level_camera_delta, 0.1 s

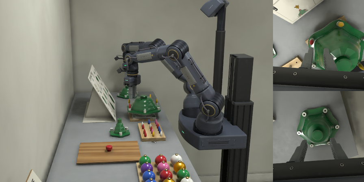R -64 540 2404, 0 100 0, 26 0 97, 54. L -25 534 1903, -1 100 1, 56 0 83, 23. Base. Camera 1524, 0 26 97, 100 0 0

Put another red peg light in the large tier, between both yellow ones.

R500500500 L513507452499508500500 B500500500
